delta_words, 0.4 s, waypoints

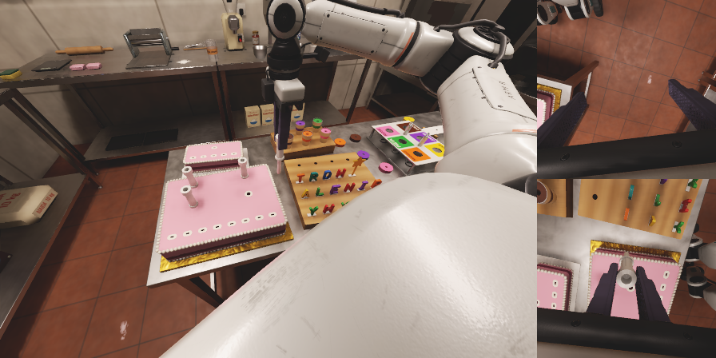R 33 304 411, 1 100 0, 24 0 -97, 27. L -462 226 -81, -1 100 0, -78 -1 -63, 128. Base. Head -39 48. Camera 553, 0 75 67, 100 0 0

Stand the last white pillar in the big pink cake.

R left 100 down 24 near 54 tipaway 0 close 4 L right 0
